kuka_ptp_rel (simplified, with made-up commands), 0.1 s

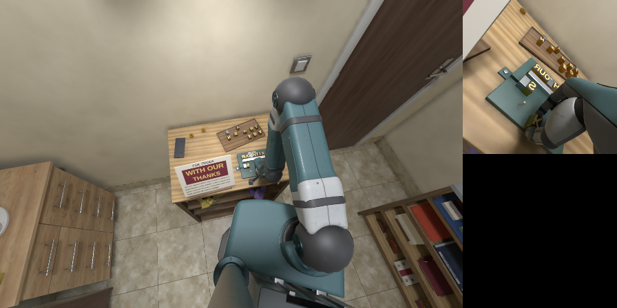R joints -21 68 130 -50 -4, 382 140 30, -6 -7 -100, 90 42 -9, 9, tips 15 30 124, 15 62 125, 7 45 62. Torso joints 879. Base. Head 14 63. Camera 1 188 950, 44 11 -89, 24 -97 0

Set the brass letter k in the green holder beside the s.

PTP_REL {A1 0.53, A2 0.55, A3 0.08, A4 -1.03, A5 5.99}
GRIP(0.0)
